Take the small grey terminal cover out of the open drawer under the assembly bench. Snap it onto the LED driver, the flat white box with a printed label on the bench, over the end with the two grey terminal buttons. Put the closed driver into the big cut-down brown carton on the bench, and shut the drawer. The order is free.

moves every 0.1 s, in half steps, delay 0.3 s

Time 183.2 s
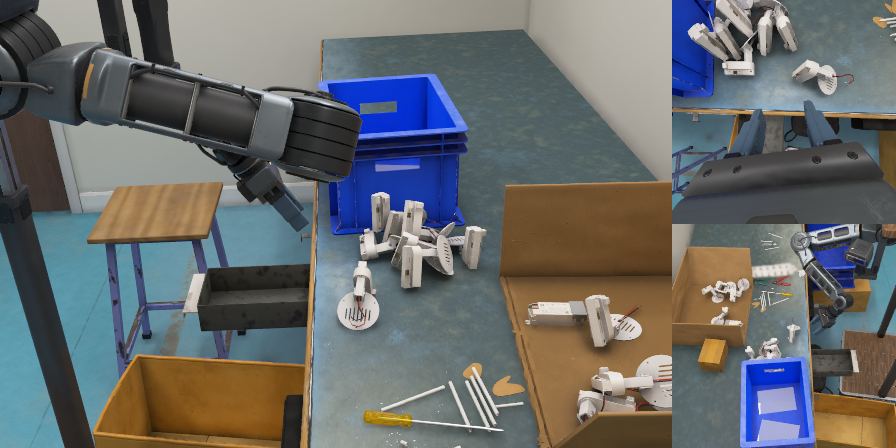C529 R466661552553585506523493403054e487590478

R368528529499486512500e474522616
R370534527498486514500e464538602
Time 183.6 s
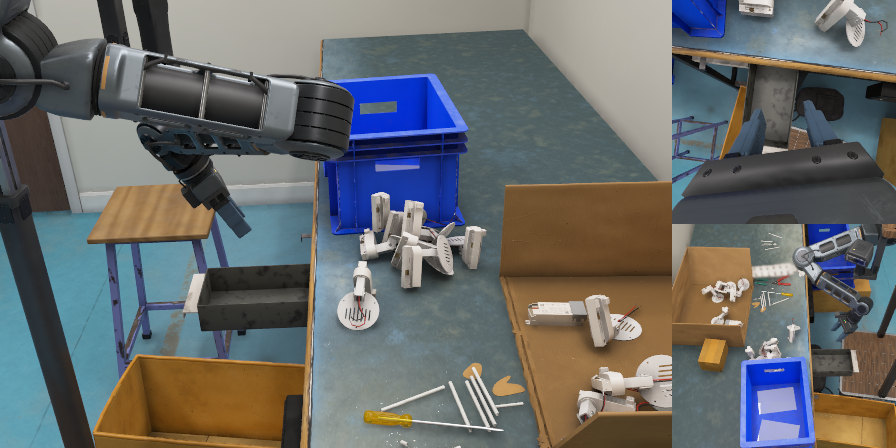C529 R438668558545589510533494406054e483594502

R383556522501486510500e440570567
R397570518501488508500e439566553
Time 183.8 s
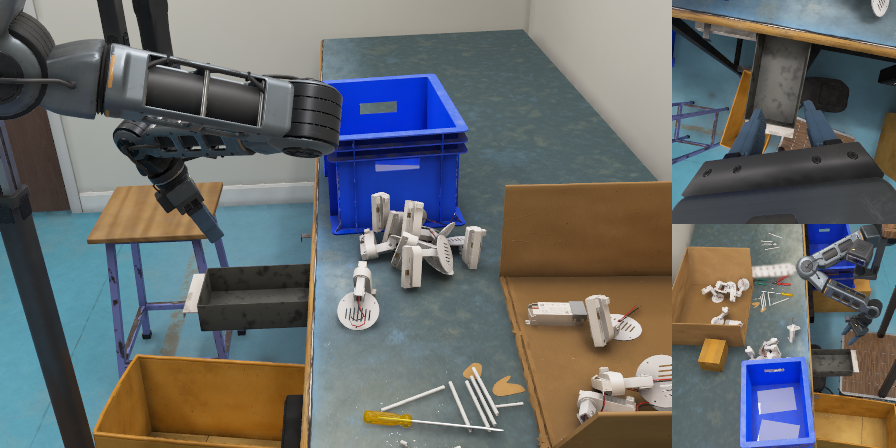C529 R425672561540591512538496408054e478600512

R412582516501490508500e443562538
R438592513501492506500e451554520
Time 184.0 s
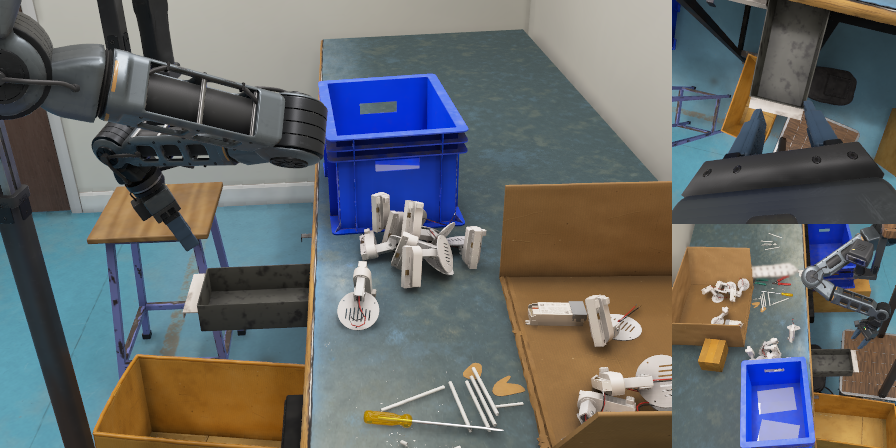C529 R412678563535592514543497410054e472607520

R459596509502494504500e461548507
R481586506e472536499
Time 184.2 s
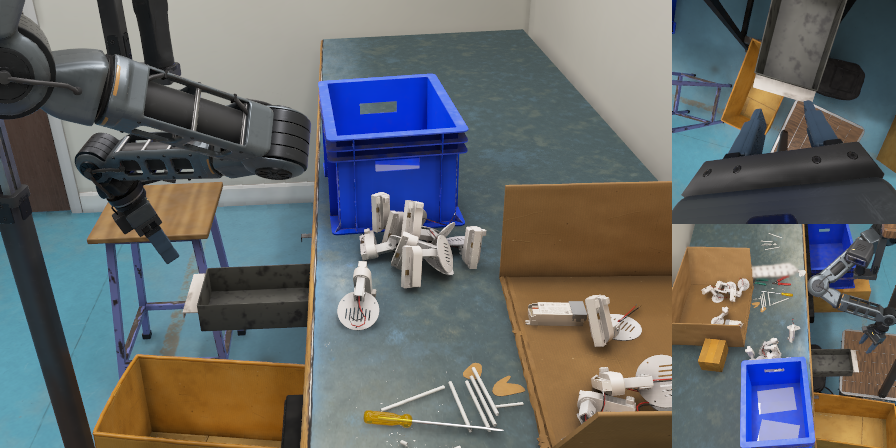C529 R402687565532593515546498411054e465614524

R496572504e483526494
R502552500
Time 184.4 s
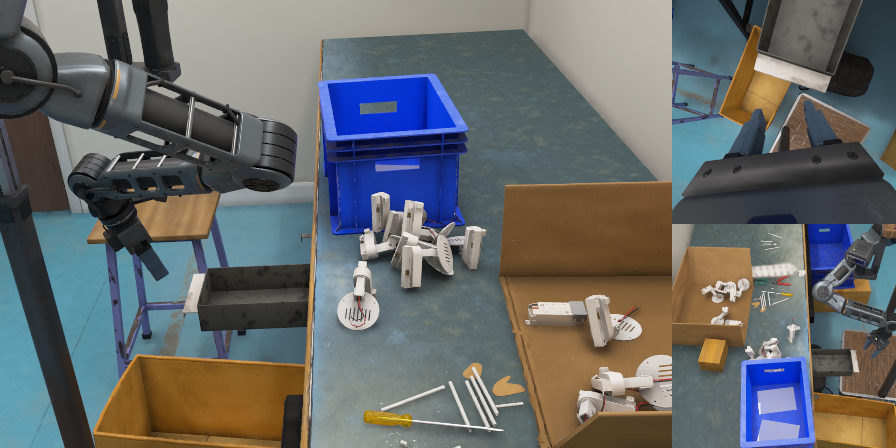C529 R398698566531594516548499412054e460620525

R502532498
R502512500
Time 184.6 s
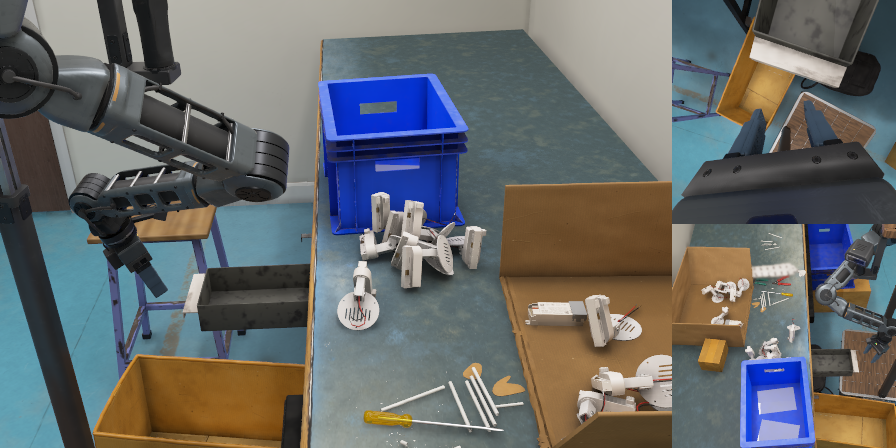C529 R397707567530594516549500413054e458623525

R502502500
hold
